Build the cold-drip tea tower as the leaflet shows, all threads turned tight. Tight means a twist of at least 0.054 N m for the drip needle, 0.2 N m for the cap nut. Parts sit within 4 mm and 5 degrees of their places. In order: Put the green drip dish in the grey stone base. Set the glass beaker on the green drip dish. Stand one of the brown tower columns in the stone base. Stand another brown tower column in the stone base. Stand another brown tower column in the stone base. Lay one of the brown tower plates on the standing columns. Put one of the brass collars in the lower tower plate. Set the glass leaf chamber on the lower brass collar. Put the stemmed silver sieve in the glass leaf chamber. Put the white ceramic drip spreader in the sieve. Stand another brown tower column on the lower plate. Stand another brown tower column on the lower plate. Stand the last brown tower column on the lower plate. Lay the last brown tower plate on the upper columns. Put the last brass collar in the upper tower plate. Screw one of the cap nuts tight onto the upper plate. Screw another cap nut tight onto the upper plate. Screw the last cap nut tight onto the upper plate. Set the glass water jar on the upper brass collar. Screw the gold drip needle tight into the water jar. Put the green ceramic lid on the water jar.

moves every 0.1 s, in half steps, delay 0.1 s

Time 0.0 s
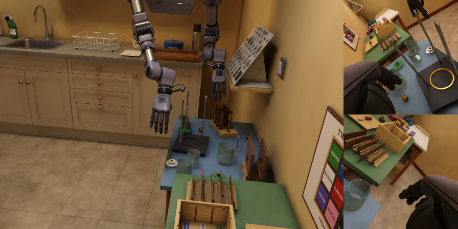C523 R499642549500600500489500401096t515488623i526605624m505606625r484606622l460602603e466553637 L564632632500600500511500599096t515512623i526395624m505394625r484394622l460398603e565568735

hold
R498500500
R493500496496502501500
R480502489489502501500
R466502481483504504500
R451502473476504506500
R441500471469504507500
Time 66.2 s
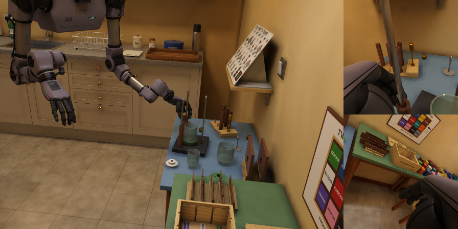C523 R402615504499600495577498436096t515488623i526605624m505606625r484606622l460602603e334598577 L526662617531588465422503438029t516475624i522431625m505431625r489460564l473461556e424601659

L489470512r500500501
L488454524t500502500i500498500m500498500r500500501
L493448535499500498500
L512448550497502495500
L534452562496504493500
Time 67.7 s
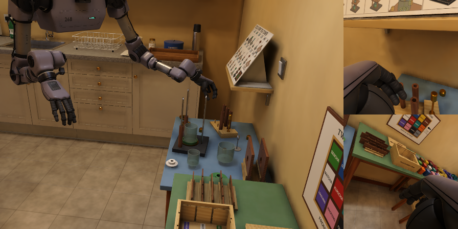C523 R402615504499600495577498436096t515488623i526605624m505606625r484606622l460602603e334598577 L564639643531588465423501436033t515477624i523429625m505429626r489460566l473462560e455590681

L502500499
hold
hold
R500504500 L500506500
R500518500e500518500 L500518500e498518500
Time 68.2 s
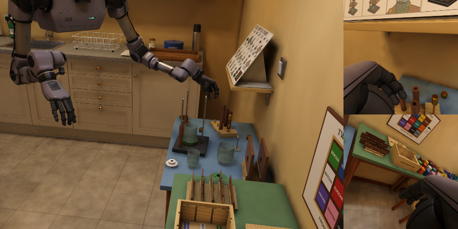C523 R402615504499600495577498436096t515488623i526605624m505606625r484606622l460602603e334598577 L565639643531589466424502435033t515477624i523429625m505429626r489460566l473462560e457590679

R500534500e500536500 L500534500e500536500
R500546500e500544500 L498546500e498546500
R500552500e497542503 L500552500e499546496
R500552500e497542503 L500552500e499546496
R500542500e500542500 L500542500e500542500
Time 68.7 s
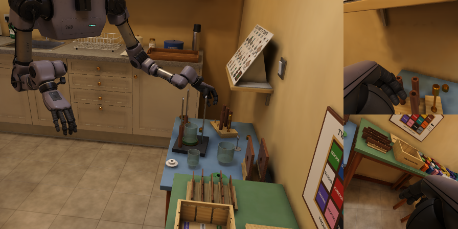C523 R402626504498600495577498436096t515488623i526605624m505606625r484606622l460602603e334606577 L565651643531589466424502435033t515477624i523429625m505429626r489460566l473462560e456599678

R500536500e500544498 L500536500e500542502
R500522500e503538495 L500522500e500534506
L500508500
hold
hold
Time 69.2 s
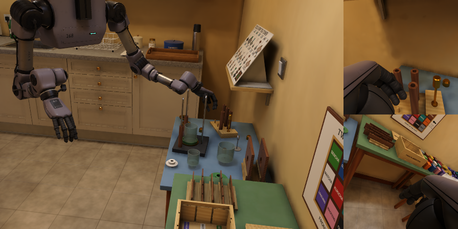C523 R402633504499600495577498436096t515488623i526605624m505606625r484606622l460602603e334616576 L565657643531589466424502435033t515477624i523429625m505429626r489460566l473462560e456608679

hold
hold
R500502500 L513480507495496503500
L528462513491492504500
L553460509492490500500
L568478499497488497500
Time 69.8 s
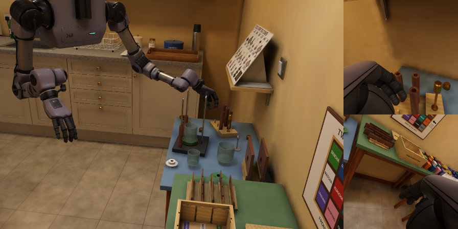C523 R402633504499600495577498436096t515488623i526605624m505606625r484606622l460602603e334615577 L567653644531588464426499433033t515477624i523429625m505429626r489460566l473462560e459606680

L562504491503490497500
L542522490504492499500
L518520494504496501500
hold
hold
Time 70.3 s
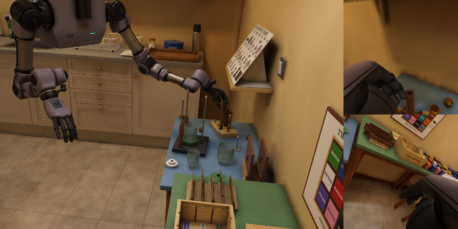C523 R402633504499600495577498436096t515488623i526605624m505606625r484606622l460602603e334615577 L580653643534588466431499428033t515477624i523429625m505429626r489460566l473462560e469605668

hold
hold
hold
L503516505
L506532508
L507540506
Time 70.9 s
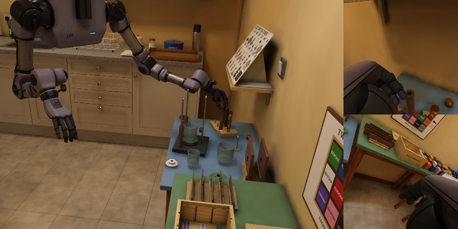C523 R402633504499600495577498436096t515488623i526605624m505606625r484606622l460602603e334615577 L580653643534588467431500428033t515477624i523429625m505429626r489460566l473462560e469605668

L505540503500500498500
L503536503
L500526500
L500514500
hold
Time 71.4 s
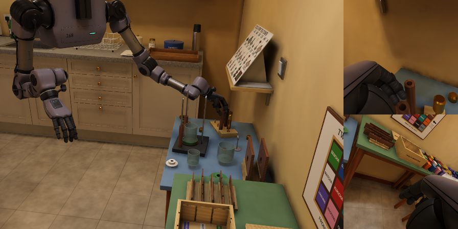C523 R402633504499600495577498436096t515488623i526605624m505606625r484606622l460602603e334615577 L582664644535588467431500428033t515477624i523429625m505429626r489460566l473462560e470605663

hold
Lt500498500i500501500m500502500
Lt500494500i500504500m500506500
hold
Lt500495500i500504500m500506500
Lt500496500i500504500m500506500
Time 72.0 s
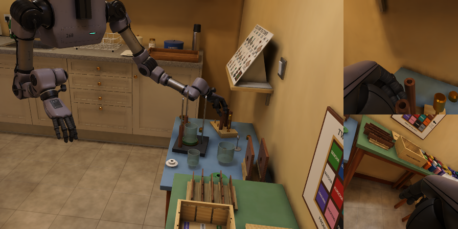C523 R402633504499600495577498436096t515488623i526605624m505606625r484606622l460602603e334615577 L582665644535588467431501428025t515473624i522432625m505434626r489460566l473462560e470605663

Lt499496500i500504500m500506500
Lt499496500i500504500m500506500
Lt500501500i500504501m500500499
Li500504500m500499499
Lt500496499i500501500m500503499
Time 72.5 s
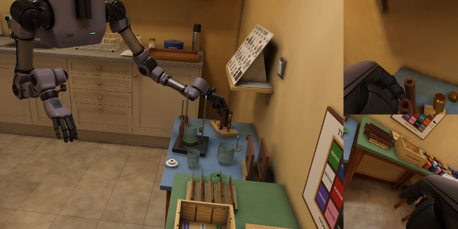C523 R402633504499600495577498436096t515488623i526605624m505606625r484606622l460602603e334615577 L582664644535588467431501428016t515470625i522437626m505440626r489460566l473462560e470605663

Lt501490498i500501499m500506499r500500499l500500499
Lt501489498i500501499r500500497l500500497
L500498500t501492498i500503499
L500480500t500492498i500504499m500506498r500500497
L500460500t501491497i500505498m500507497r500500497l500500498
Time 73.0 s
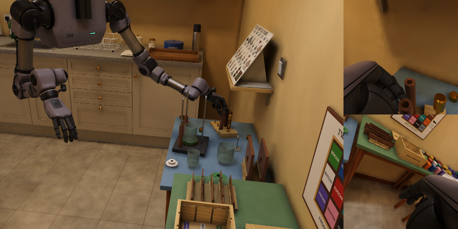C523 R402633504499600495577498436096t515488623i526605624m505606625r484606622l460602603e334615577 L582664644535588467431501428014t515468625i522437625m505440626r489460564l473462557e470605663

L500452500l500500498
L500460500t501490497r500500497l500500498
L500476500l500500498
L500490500r500499497l500499498
Lt501490497r500499497l500499498
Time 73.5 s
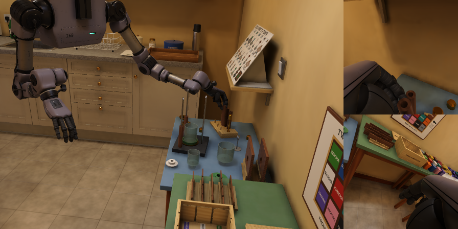C523 R402633504499600495577498436096t515488623i526605624m505606625r484606622l460602603e334615577 L582655644535588467431501428013t515468624i522437625m505442625r489460560l473462555e470605668

Ll500499498
L498496500t501489497i500505499r500499498
L492474500499502498500m500506497l500499499
L482450500499506496500r500498499l500499499
L469428492499508496500i500506498m500507497
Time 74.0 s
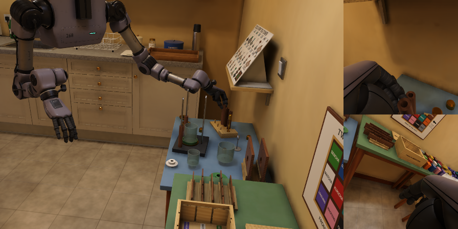C523 R402633504499600495577498436096t515488623i526605624m505606625r484606622l460602603e334615577 L581652644535587467430501428013t515468624i522437625m505442625r488458556l472461552e469605670

L458416479499510496500t501488497
L451412467500510498500
L448416460502510500500
L450418454
L451416449501504502500
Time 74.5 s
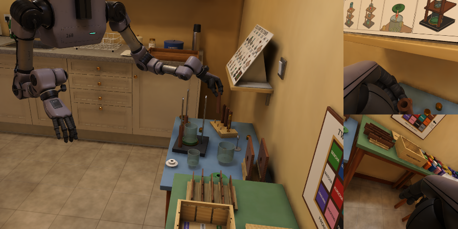C523 R402633504499600495577498436096t515488623i526605624m505606625r484606622l460602603e334615577 L570631638535586464425503434013t515468624i522437625m505442625r488457555l472460551e464603682

L458418446501504502500
L461414441501506504500
L466416440499508504500
L468416436499510504500
L468418436500514502500
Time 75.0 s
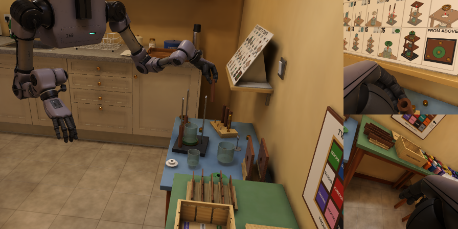C523 R402633504498600495577498436096t515488623i526605624m505606625r484606622l460602603e334615577 L558609624532587463422503437013t515468624i522437625m505442625r488457555l472460551e466605672

L469418433500520502500
L470424429502522500500
L474434423506522501500
L481464421514514503500
L488492425517506506500
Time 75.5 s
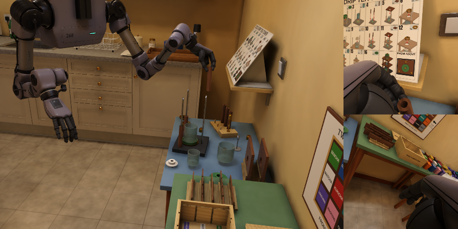C523 R402633504498600495577498436096t515488623i526605624m505606625r484606622l460602603e335616577 L550589606525588460413503451013t515468624i522437625m505442625r488457555l472460551e470606646

L492516449513502505500
L498530483
L500524502t500488496m500508496
hold
L500502498
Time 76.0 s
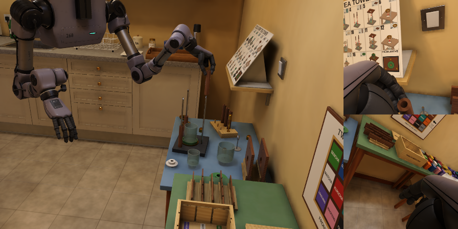C523 R402633504498600495577498436096t515488623i526605624m505606625r484606622l460602603e334616577 L548591596521592468411504454013t515468624i522437625m505442625r488457555l472460551e465606628

hold
hold
L501506502
L501510504
L499514504
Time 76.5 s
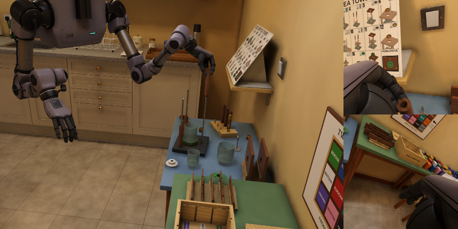C523 R402633504499600495577498436096t515488623i526605624m505606625r484606622l460602603e334615577 L548592596521592467411504454013t514468624i522438625m505442625r488457555l472460551e465606628

L500514502
L500510500
hold
hold
hold
L500528500
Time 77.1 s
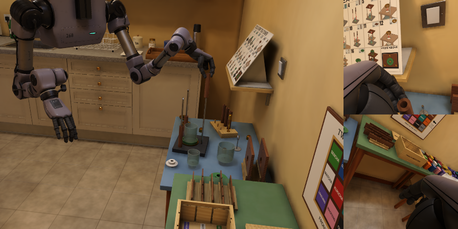C523 R402633504499600495577498436096t515488623i526605624m505606625r484606622l460602603e334615577 L548595596521592467411504454013t514468624i522438625m505442625r488457555l472460551e463607630

L502556500
L500580500
L500588498
L500596498502500500500
L500598500
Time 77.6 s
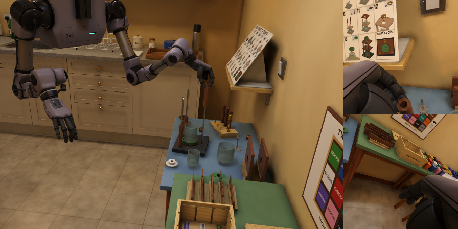C523 R402633504499600495577498436096t515488623i526605624m505606625r484606622l460602603e334615577 L548610596521592467411504454013t514468624i522438625m505442625r488457555l472460551e456612635

L500596500
L500596500
L502594500
L502596500t502488497m500508496
L500596500502500500500
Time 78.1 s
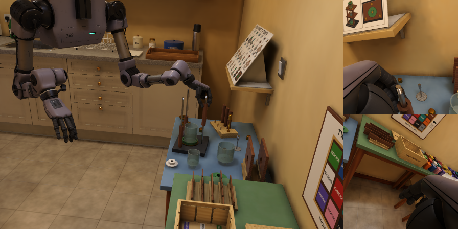C523 R402633504498600495577498436096t515488623i526605624m505606625r484606622l460602603e334615577 L548636596520593468411504454013t514468624i522438625m505443625r488457555l472460551e448615640

L500592500
L500572498
L500556500
L502542499
L502530499
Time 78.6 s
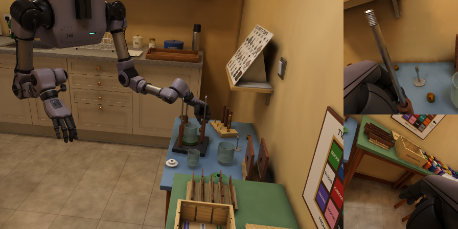C523 R402633504498600495577498436096t515488623i526605624m505606625r484606622l460602603e334615577 L548658596520593469411504454013t515468624i522438625m505443625r488457555l472460551e446616641

L500516498
hold
hold
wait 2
Rr501492501l500499501
Rr503462496l504480506
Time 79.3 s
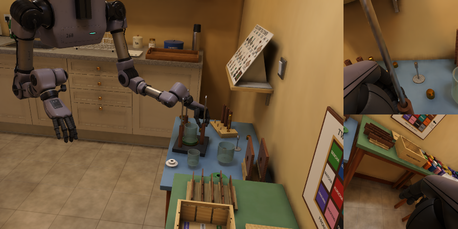C523 R402633504499600495577498436096t515488623i526605624m505606625r484606622l460602603e334615577 L548662596520593469411504454013t515468625i522438625m505443624r488457555l472460551e446616641

Rr505438470l511449498
Rr504447450l512439470
Rr501473454l508460452
Rr500495473l502486463
Rr500500491l500499484
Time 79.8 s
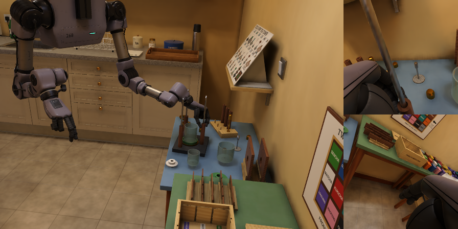C523 R402633504499600495577498436096t515488623i526605624m505606625r489539573l473537569e334615577 L548662596520593469411504454013t515468625i522438625m505443624r488457555l472460551e446616641

Rr500501496l500500495
Lt501493499i500502500m500503499
Rl500501498 Lt501500500i500501500m500501500
Lt500501500i500499500m500499500
hold
Lt500500499i500499500m500498500
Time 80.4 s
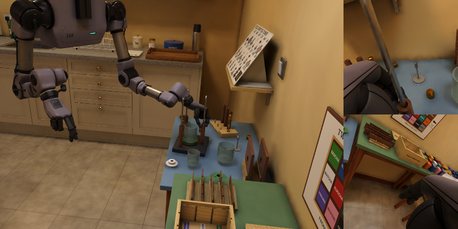C523 R402633504499600495577498436096t515488623i526605624m505606625r489540567l473537560e334615577 L548662596520593469411504454015t515470625i522438625m505443624r488457555l472460551e446616641

L500500500t500501500i500498500m500498500
Lt500505500i500495500m500494500
Lt500506500i501493500m500490500r500502504l500501504
Lt500504500m500491501r500503506
Lr500502507l500501504
Li500500501r500501506l500501504
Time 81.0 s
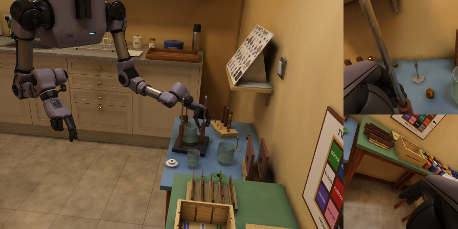C523 R402633504499600495577498436096t515488623i526605624m505606625r489540567l473537560e334615577 L548662596520593469411504454029t515476625i523430625m505433625r488459559l473461554e446616641

Lr500501505l500501504
L499488504i500501500
L493466511l500501502
L492444516502500500500
L496428517508504502500
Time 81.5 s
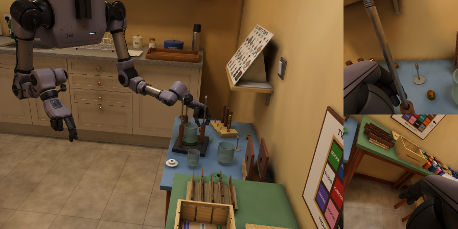C523 R402633504499600495577498436096t515488623i526605624m505606625r489540567l473537560e334615577 L548659597520593469411504454030t515476625i522431625m505431625r489460566l473462559e445616642

L500414515514508503500
L505402512519514505500
L501396511525518506500
L495392513525522506500
L484396515523526508500
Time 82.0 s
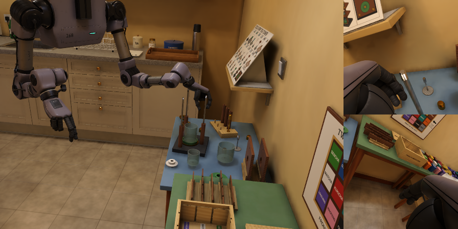C523 R402633504499600495577498436096t515488623i526605624m505606625r489540567l473537560e334615577 L547636601516597481407507463030t515476625i522431625m505431625r489460566l473463559e449615642

L474404520523528508500
L460412519517532506500
L446426517509534504500
L435450515505536505500
L426478506500538508500
